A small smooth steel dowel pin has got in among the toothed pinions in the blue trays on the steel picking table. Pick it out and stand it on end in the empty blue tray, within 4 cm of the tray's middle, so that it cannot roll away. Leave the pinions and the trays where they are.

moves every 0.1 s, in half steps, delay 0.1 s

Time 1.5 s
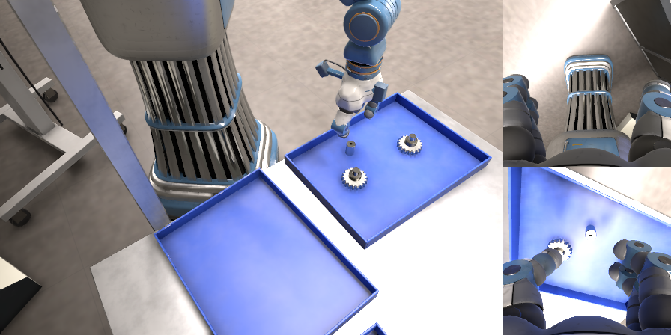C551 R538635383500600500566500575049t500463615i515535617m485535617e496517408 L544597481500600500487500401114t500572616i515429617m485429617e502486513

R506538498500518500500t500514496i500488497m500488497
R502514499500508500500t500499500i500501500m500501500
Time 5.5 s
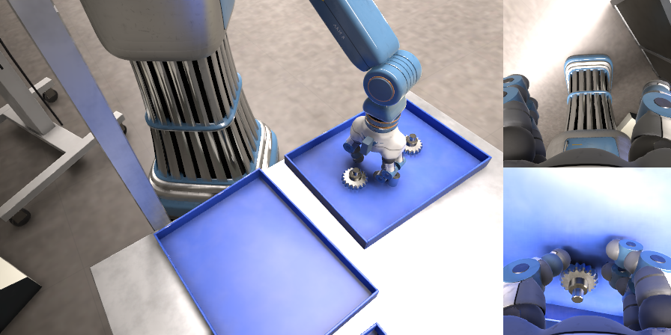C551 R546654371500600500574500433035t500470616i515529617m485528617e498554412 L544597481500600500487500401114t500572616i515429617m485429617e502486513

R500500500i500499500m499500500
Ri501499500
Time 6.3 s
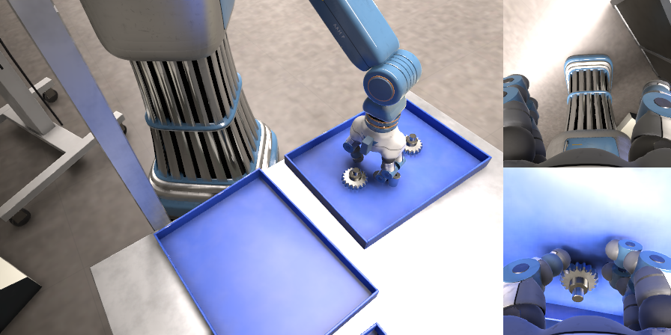C551 R546653371500600500574500433035t500470616i515528617m485528617e498554412 L544597481500600500487500401114t500572616i515429617m485429617e502486513

R498476501
R500476500
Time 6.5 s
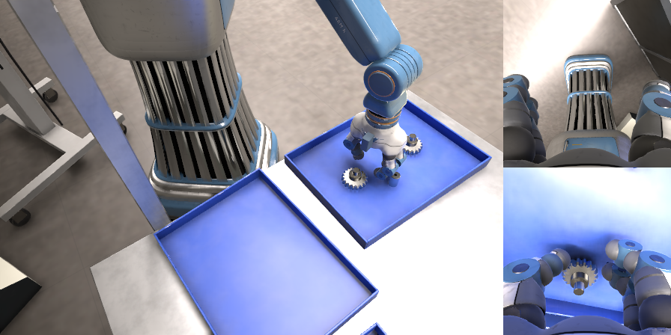C551 R546651372500600500574500433035t500470616i515528617m485528617e499550412 L544597481500600500487500401114t500572616i515429617m485429617e502486513

R500476500500498500500
R502474499496486498500
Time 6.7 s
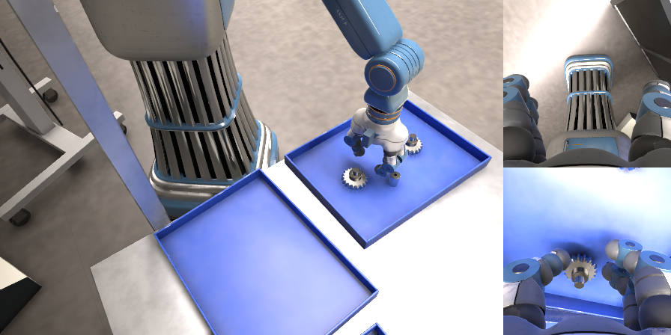C551 R546648372500600500574500433035t500470616i515528617m485528617e500547412 L544597481500600500487500401114t500572616i515429617m485429617e502486513

R502476499492472499500
R503478495489466499500
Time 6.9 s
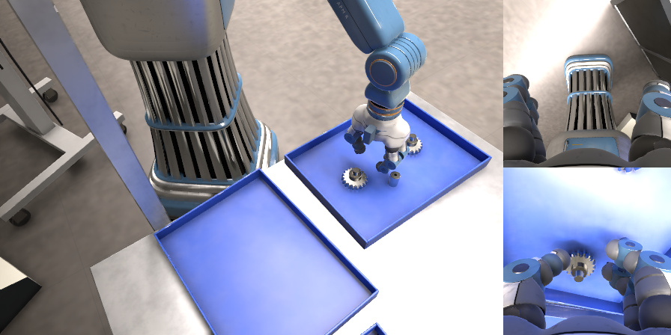C551 R547646371501600498577498436035t500470616i515528617m485528617e500543412 L544597481500600500487500401114t500572616i515429617m485429617e502486513

R507482489487466497500
R513486487487466497500
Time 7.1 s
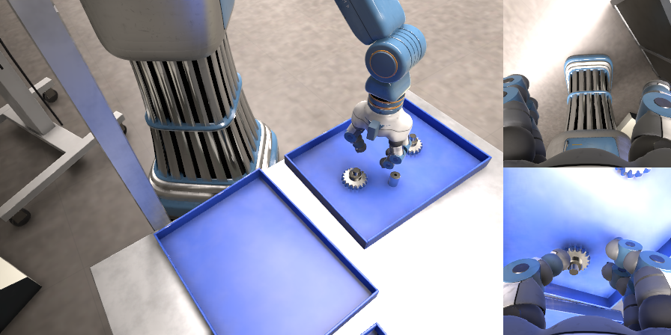C551 R547643371502600494584495447035t500470616i515528617m485528617e501539413 L544597481500600500487500401114t500572616i515429617m485429617e502486513

R514490486489468499500
R513494484489468499500
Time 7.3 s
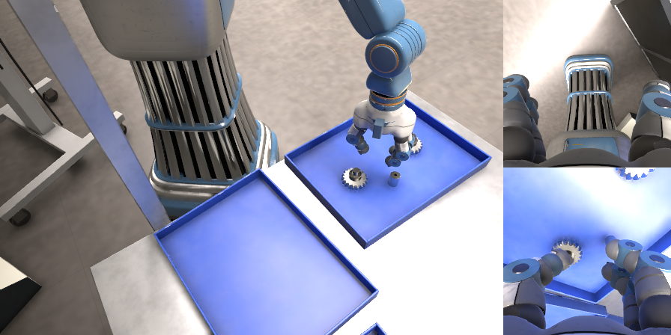C551 R548642369504599490591492459035t500470616i515528617m485528617e502538414 L544597481500600500487500401114t500572616i515429617m485429617e502486513

R515496483487466497500
R515498483487466497500
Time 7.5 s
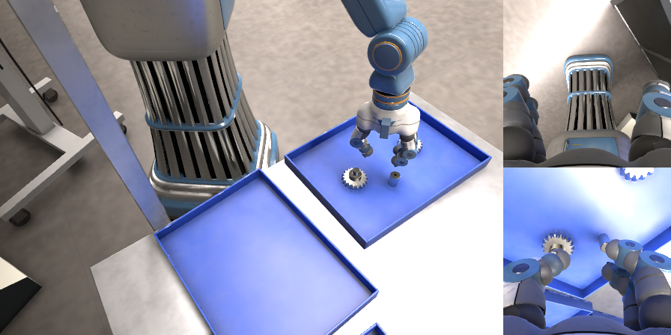C551 R550641368506599486595490470035t500470616i515528617m485528617e502537414 L544597481500600500487500401114t500572616i515429617m485429617e502486513

R515500483489468496500
R515500483489468496500
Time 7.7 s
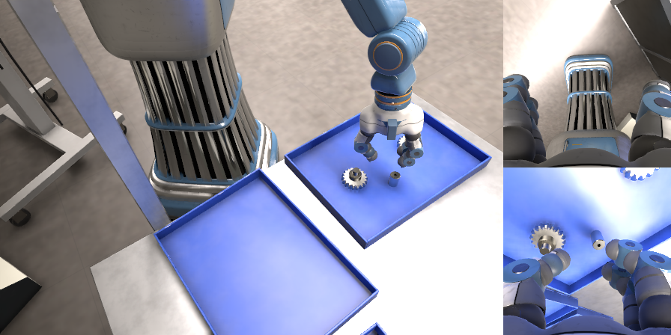C551 R552641366509598483598488484035t500470616i515528617m485528617e501538413 L544597481500600500487500401114t500572616i515429617m485429617e502486513

R515498483487466497500
R514498486489466499500e500506500
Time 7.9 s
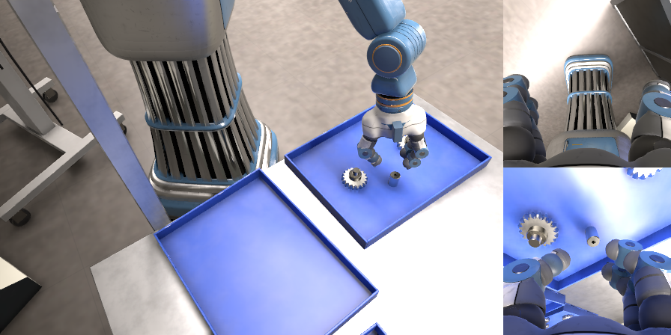C551 R553641364513597480599486497035t500470616i515528617m485528617e501538412 L544597481500600500487500401114t500572616i515429617m485429617e502486513

R513498487489466499500
R508500491487466497500
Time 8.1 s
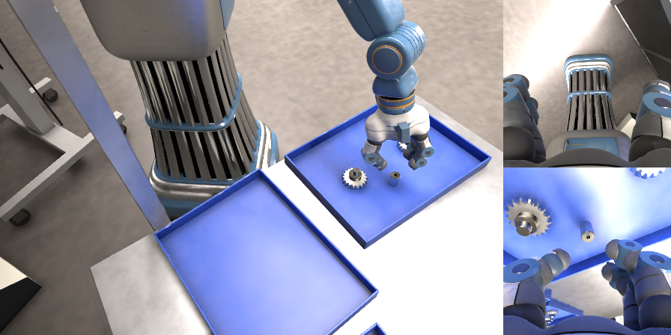C551 R555641362516596478598486511035t500470616i515528617m485528617e501539412 L544597481500600500487500401114t500572616i515429617m485429617e502486513

R505500493489470496500
R502498496493482498500
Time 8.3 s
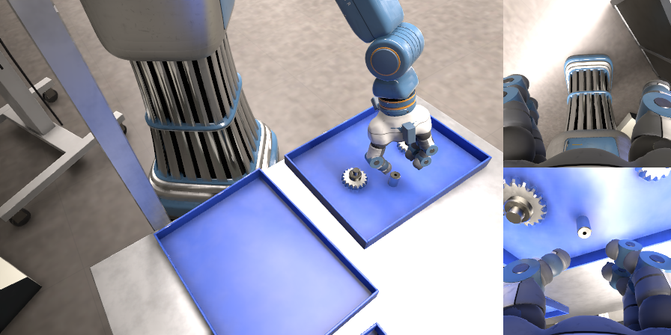C551 R556641361520595475596486524035t500470616i515528617m485528617e500538412 L544597481500600500487500401114t500572616i515429617m485429617e502486513

R500498500
hold
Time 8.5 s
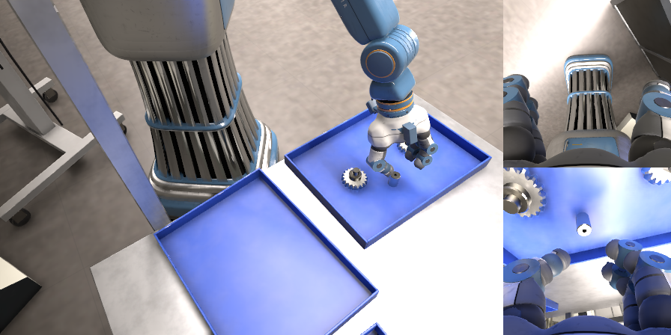C551 R556641361523594474594486532035t500470616i515528617m485528617e500537411 L544597481500600500487500401114t500572616i515429617m485429617e502486513

hold
R499518498
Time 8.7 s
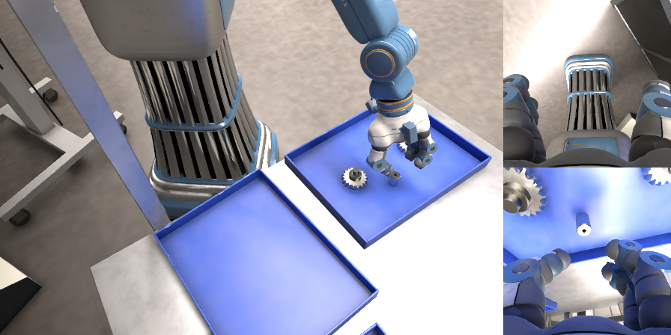C551 R557641361523594474594486532035t500470616i515528617m485528617e500537411 L544597481500600500487500401114t500572616i515429617m485429617e502486513

R499538498
R500548500
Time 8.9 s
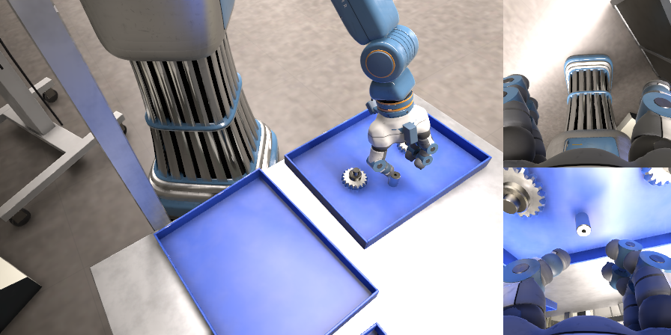C551 R557642361523594474594486532035t500470616i515528617m485528617e500539411 L544597481500600500487500401114t500572616i515429617m485429617e502486513

R500546500
R499534498
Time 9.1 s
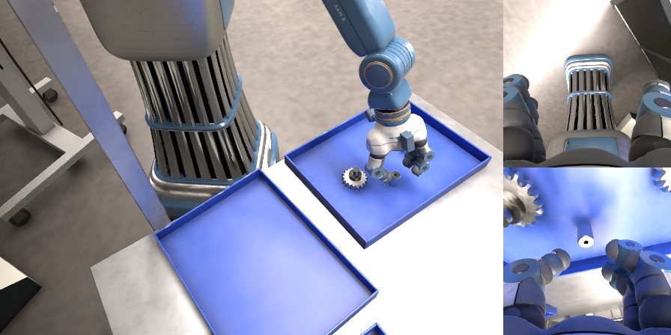C551 R557648361523594474594486532035t500470616i515528617m485528617e499545411 L544597481500600500487500401114t500572616i515429617m485429617e502486513

R499520498
R500510500
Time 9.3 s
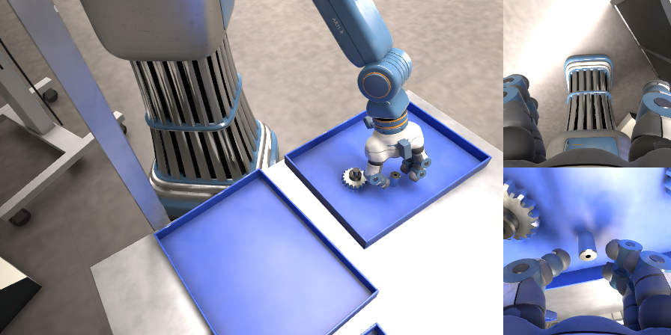C551 R557652361523594474594486532035t500470616i515528617m485528617e498550411 L544597481500600500487500401114t500572616i515429617m485429617e502486513

hold
hold
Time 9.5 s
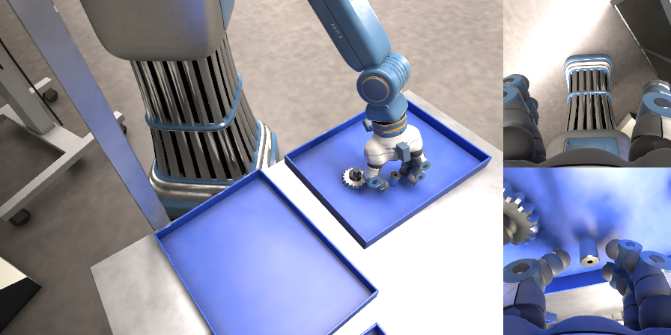C551 R557654361523594474594486532035t500470616i515528617m485528617e498552411 L544597481500600500487500401114t500572616i515429617m485429617e502486513

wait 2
Rt500502500i500497500m500497500
Rt500504500i500495500m500495500
Rm500495500
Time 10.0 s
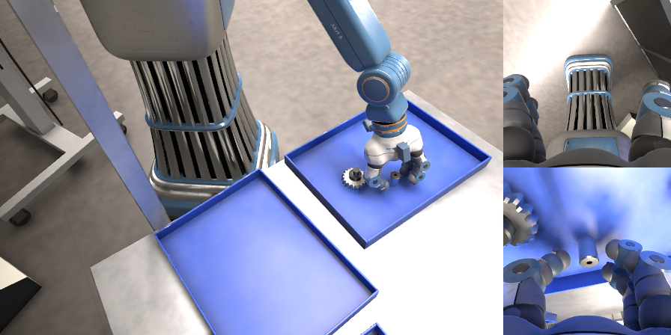C551 R557654361523594474594486532035t500471616i515528617m485528617e498552411 L544597481500600500487500401114t500572616i515429617m485429617e502486513

Rt500504500i500495500m500495500
Rt500504500i500495500m500495500
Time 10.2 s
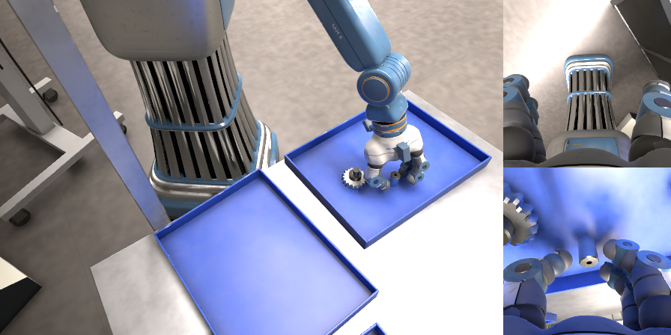C551 R557653361523594474594486532029t500473616i515525617m485525617e498552411 L544597481500600500487500401114t500572616i515429617m485429617e502486513

Rt500504500i500495500m500495500
Rt500504500i500495500m500495500
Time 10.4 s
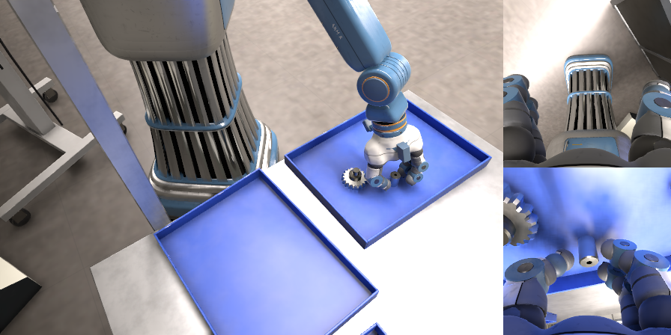C551 R557653361523594474594486532025t500475616i515523617m485522618e498552411 L544597481500600500487500401114t500572616i515429617m485429617e502486513

Rt500504500i500495500m500494500
Rt500504501i500495500m500494500
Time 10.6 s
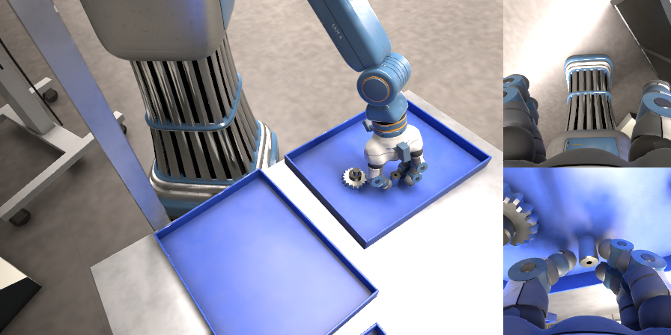C551 R557653361523594474594486532020t500477616i515520618m485520618e498552411 L544597481500600500487500401114t500572616i515429617m485429617e502486513

Rt500504501i500494500m500494500
Rt500505500i500493501m500493502
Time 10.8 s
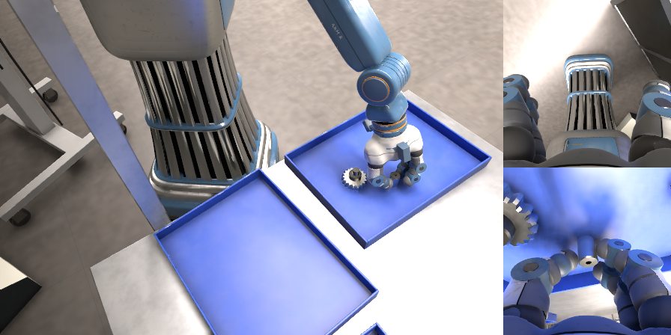C551 R557653361523594474594486532015t500479616i515518618m485517618e498552411 L544597481500600500487500401114t500572616i515429617m485429617e502486513

Rt500500499i500499499m500493501
Rm500492500
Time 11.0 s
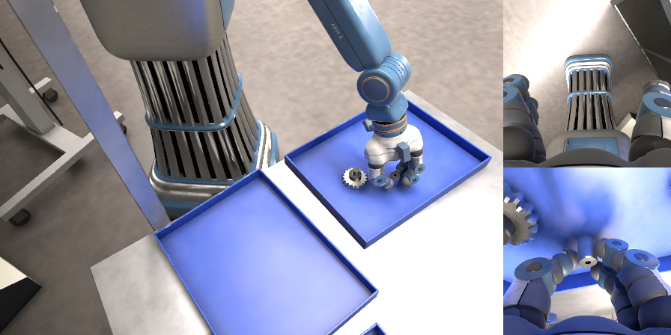C551 R557653361523594474594486532012t500481617i515516619m485514619e498552411 L544597481500600500487500401114t500572616i515429617m485429617e502486513

hold
Rt500504499i499495498m500498498
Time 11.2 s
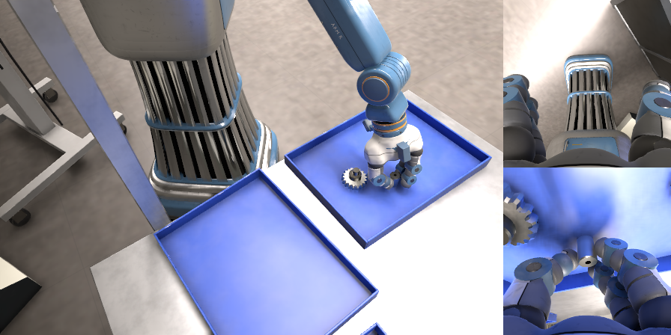C551 R557653361523594474594486532011t500480616i516516619m485511620e498552411 L544597481500600500487500401114t500572616i515429617m485429617e502486513

Rt500506498i499493498m500498497
R500496500t500507498i499492498m500499498
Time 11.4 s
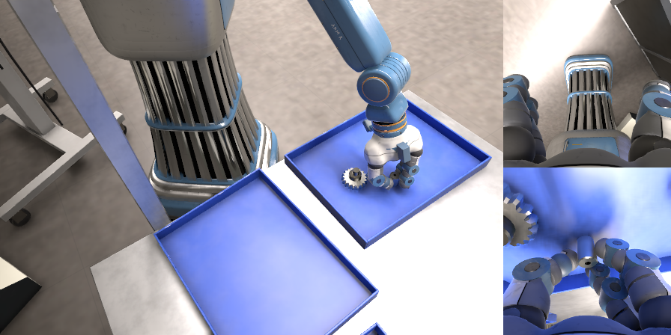C551 R557654361523594474594486532009t500480616i516517618m485508619e498552411 L544597481500600500487500401114t500572616i515429617m485429617e502486513

R500486500
R499474498i499492496
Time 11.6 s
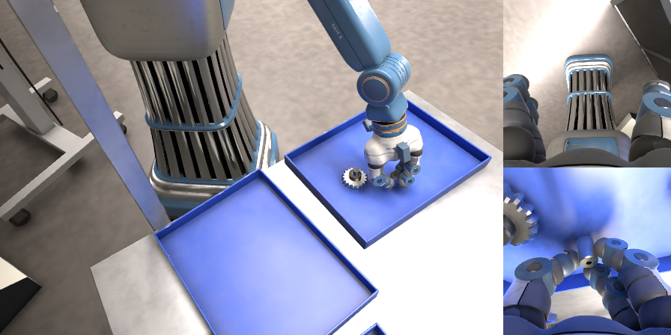C551 R557653361523594474594486532007t500482616i516516619m485507617e498552411 L544597481500600500487500401114t500572616i515429617m485429617e502486513

R496458498t500504498
R493446498
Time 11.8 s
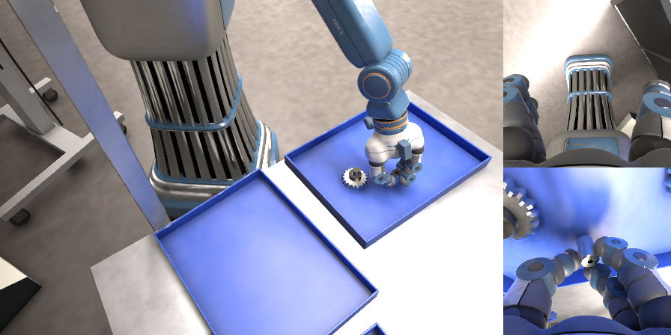C551 R557651360523594474594486532006t500483616i517516619m485507617e499549411 L544597481500600500487500401114t500572616i515429617m485429617e502486513

R489444496
R487450493
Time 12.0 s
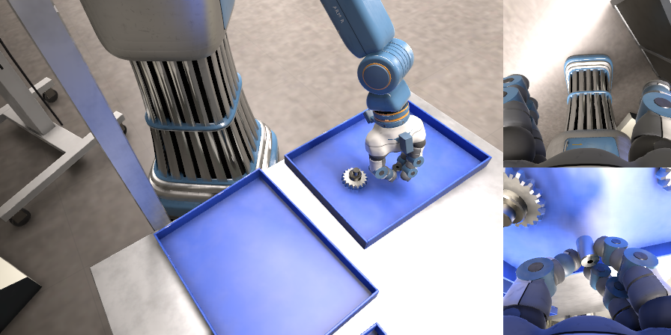C551 R556645360523594474594486532006t500483616i517516619m485507617e499541410 L544597481500600500487500401114t500572616i515429617m485429617e502486513

R489470493
hold
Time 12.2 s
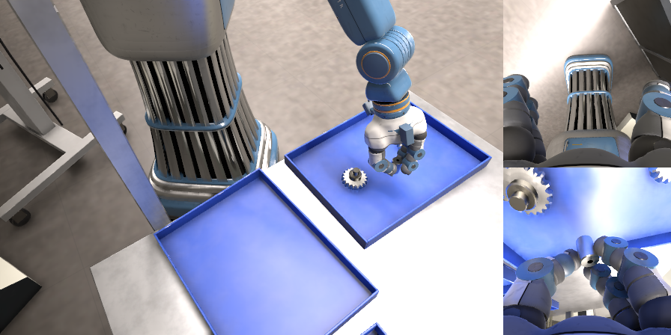C551 R554640359523594474594486532006t500483616i517516619m485507617e499535409 L544597481500600500487500401114t500572616i515429617m485429617e502486513

Ri496492496
hold
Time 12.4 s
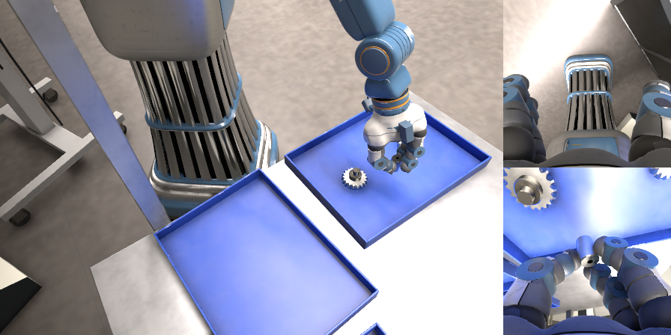C551 R554638359523594474594486532006t500483616i517516619m485507617e499534409 L544597481500600500487500401114t500572616i515429617m485429617e502486513

R495498497
R476494486500502500500
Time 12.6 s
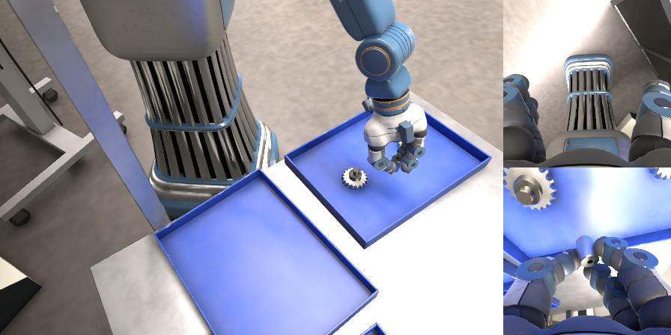C551 R554638359523594474594486532006t500483616i517516619m485507617e499534409 L544597481500600500487500401114t500572616i515429617m485429617e502486513

R455490472500504500500
R436488462500506500500
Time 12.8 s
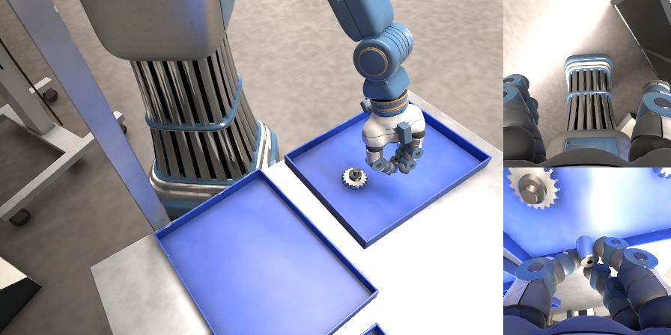C551 R552638358523594474594486531006t500483616i517516619m485507617e498532408 L544597481500600500487500401114t500572616i515429617m485429617e502486513

R424488456500506500500
R416488450500506500500
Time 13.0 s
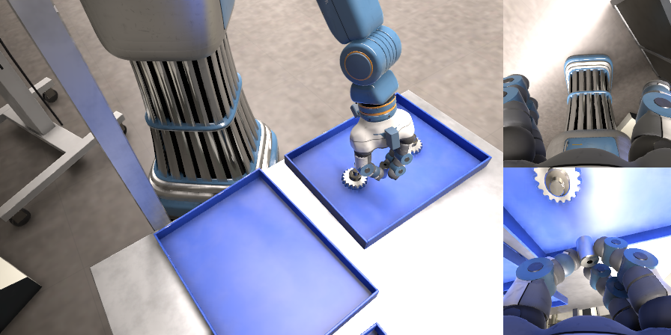C551 R545637354522594473595486529006t500483616i517516619m485507617e496529404 L544597481500600500487500401114t500572616i515429617m485429617e502486513

R412490448502506499500
R409492445500506500500
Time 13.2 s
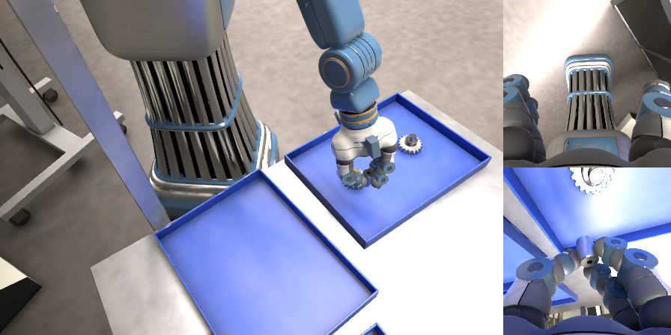C551 R536636348521594473595486527006t500483616i517516619m485507617e491525399 L544597481500600500487500401114t500572616i515429617m485429617e502486513

R409496445500506500500
R409498448501506502500
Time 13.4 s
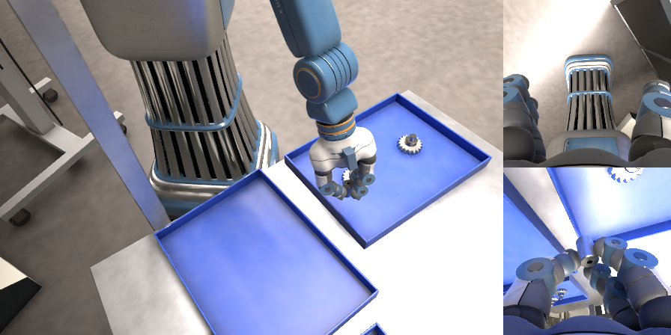C551 R526635342521594472596486525006t500483616i517516619m485507617e485522393 L544597481500600500487500401114t500572616i515429617m485429617e502486513

R408500446500506500500
R408506446500504500500
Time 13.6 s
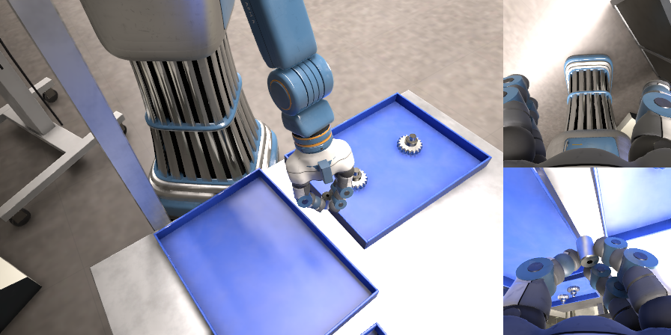C551 R516635336520594472596486523006t500483616i517516619m485507617e478521388 L544597481500600500487500401114t500572616i515429617m485429617e502486513

R409510445500506500500
R413520447500506500500
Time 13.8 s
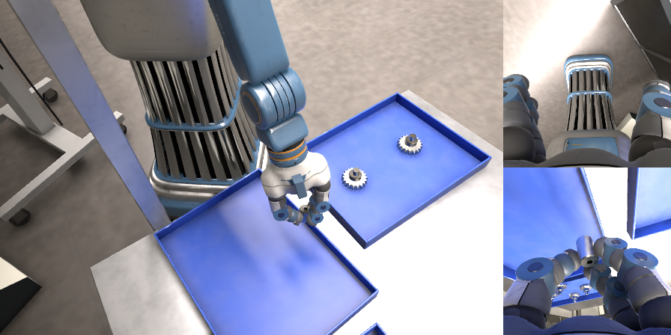C551 R506636330520594472597486521006t500483616i517516619m485507617e471521383 L544597481500600500487500401114t500572616i515429617m485429617e502486513

R497498500500500500500
hold
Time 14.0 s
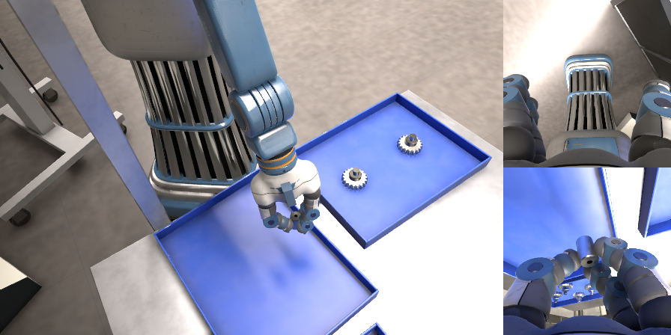C551 R504636329519594472597486521006t500483616i517516619m485507617e469522382 L545597481500600500487500401114t500572616i515429617m485429617e502486513

L497498500
hold
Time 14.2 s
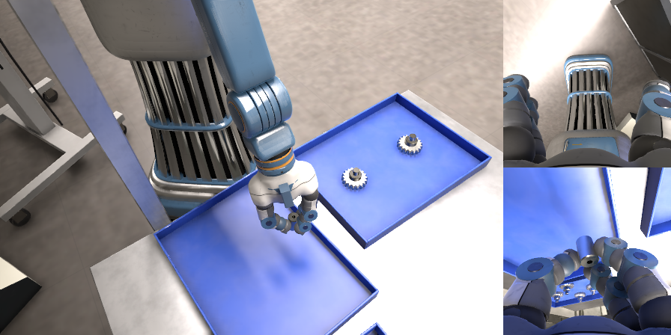C551 R503636328519594472597487521006t500483616i517516619m485507617e469522381 L545597481500600500487500401114t500572616i515429617m485429617e502486513

hold
R488510494500516500500
R474524487500530500500
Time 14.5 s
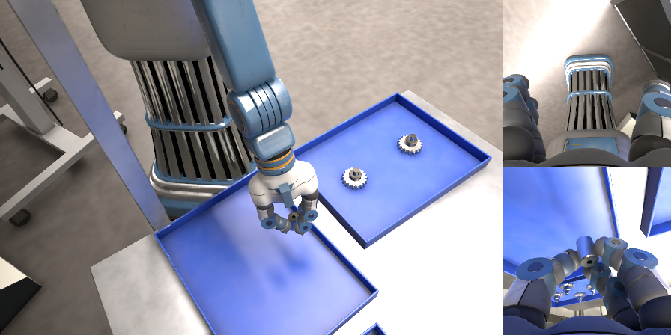C551 R503636328519594472597487521006t500483616i517516619m485507617e469522381 L545597481500600500487500401114t500572616i515429617m485429617e502486513

R464534480499536498500i495492496
R456536474499536498500
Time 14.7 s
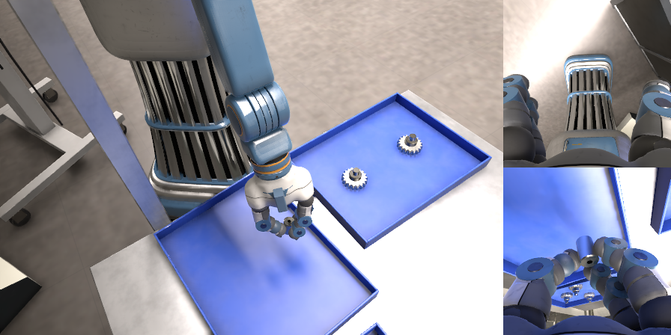C551 R500639327516594470599487509006t500483616i517516619m485507617e471524382 L544597481500600500487500401114t500572616i515429617m485429617e502486513

R452538472500536500500
R454538475500536500500
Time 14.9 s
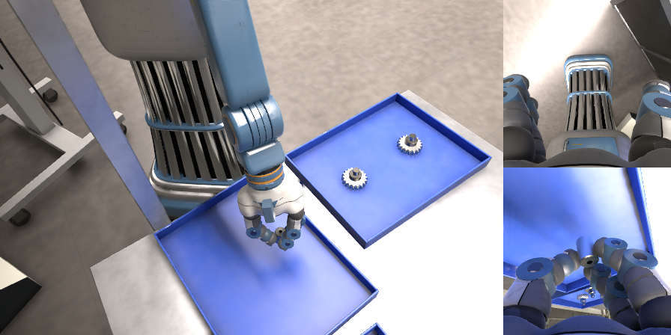C551 R495643324512594468599486496006t500482616i516516619m485507617e471528382 L544597481500600500487500401114t500572616i515429617m485429617e502486513

R466536484500536500500
R481532489500534500500
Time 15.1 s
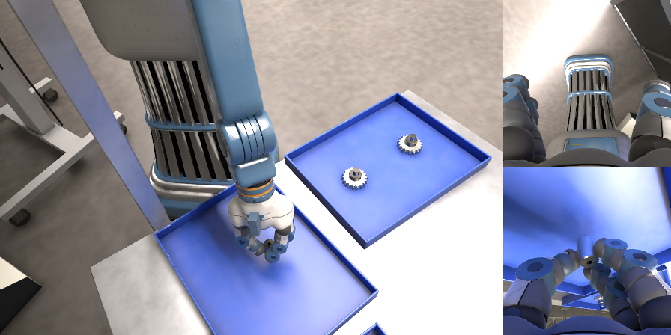C551 R490647321507594467597486482006t500482616i515516619m485507617e472533382 L544597481500600500487500401114t500572616i515429617m485429617e502486513

R493522495500520500500
R496514498
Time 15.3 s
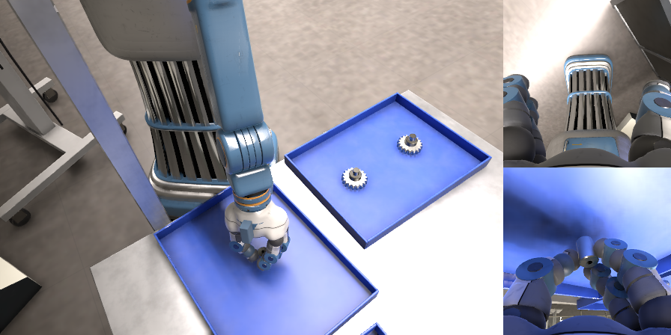C551 R488651320503594466594486469006t500482616i515516619m485507617e473538383 L544597481500600500487500401114t500572616i515429617m485429617e502486513

hold
hold
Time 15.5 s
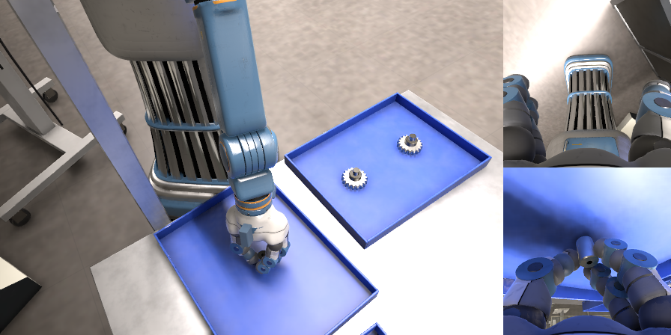C551 R488653320502594466593486466006t500482616i515516619m485507617e474541384 L544597481500600500487500401114t500572616i515429617m485429617e502486513

R500498500
hold
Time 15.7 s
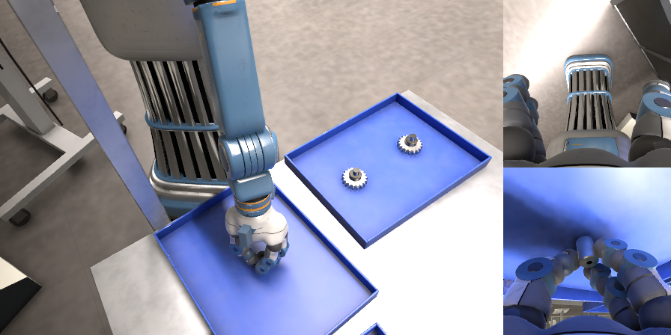C551 R488653320502594466593486466006t500482616i515516619m485507617e474541384 L544597481500600500487500401114t500572616i515429617m485429617e502486513

Rt500503499i498494497
Rt500501500i499498499
Rt500499500i500501500m500501499
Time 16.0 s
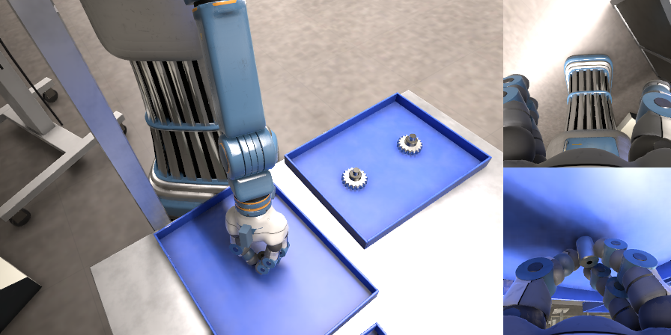C551 R488653320502594466593486467007t500482616i515516619m485507617e474541384 L544597481500600500487500401114t500572616i515429617m485429617e502486513

Rt500499500m500503499
Rt500498499i500502499m500504498
